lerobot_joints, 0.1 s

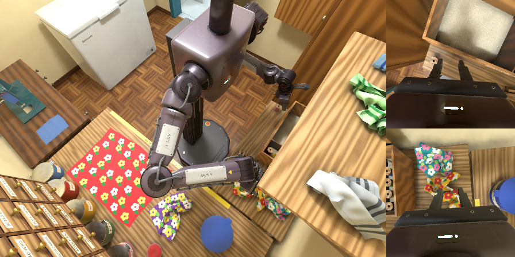R joints 59 69 -79 119 -54 -38 125, 488 -256 1015, 50 0 -87, 0 -100 0, 37. L joints -22 16 -10 132 18 -88 16, 389 237 993, 35 9 -93, 28 -96 1, 39. Torso joints 878. Base. Camera 341 -485 1879, -28 31 -91, 79 62 -4
{"right_j1.pos": 59.3, "right_j2.pos": 68.8, "right_j3.pos": -78.9, "right_j4.pos": 118.8, "right_j5.pos": -53.6, "right_j6.pos": -38.1, "right_j7.pos": 124.7, "right_grip.pos": 33, "left_j1.pos": -22.5, "left_j2.pos": 16.2, "left_j3.pos": -10.1, "left_j4.pos": 132.0, "left_j5.pos": 17.7, "left_j6.pos": -88.4, "left_j7.pos": 16.1, "left_grip.pos": 36, "t1.pos": 877.5, "forward.pos": 0.0, "left.pos": 0.0, "turn_left.pos": 0.0}

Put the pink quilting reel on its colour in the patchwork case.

{"right_j1.pos": 59.3, "right_j2.pos": 68.7, "right_j3.pos": -78.9, "right_j4.pos": 118.7, "right_j5.pos": -53.7, "right_j6.pos": -38.1, "right_j7.pos": 124.7, "right_grip.pos": 33, "left_j1.pos": -27.0, "left_j2.pos": 9.2, "left_j3.pos": -1.1, "left_j4.pos": 132.8, "left_j5.pos": 17.7, "left_j6.pos": -85.5, "left_j7.pos": 7.9, "left_grip.pos": 38, "t1.pos": 877.5, "forward.pos": 0.0, "left.pos": 0.0, "turn_left.pos": 0.0}
